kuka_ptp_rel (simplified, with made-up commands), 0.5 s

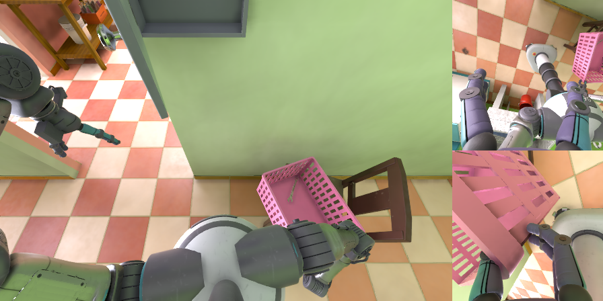R joints -3 58 64 90 -43 68 173, -44 -335 674, 36 -25 -90, -74 51 -44, 0, tips 0 -6 94, 8 5 95, -8 5 96. L joints 166 27 38 73 -32 -109 114, 283 212 1282, 0 0 -100, 0 -100 0, 83, tips 0 50 96, 8 -49 97, -8 -49 97. Torso joints 370. Camera 45 -15 1591, 48 -10 -87, -21 -98 0

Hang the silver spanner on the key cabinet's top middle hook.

R: PTP_REL {A1 -2.03, A2 -1.06, A3 2.88, A4 -2.50, A5 -0.40, A6 -1.55, A7 0.08}
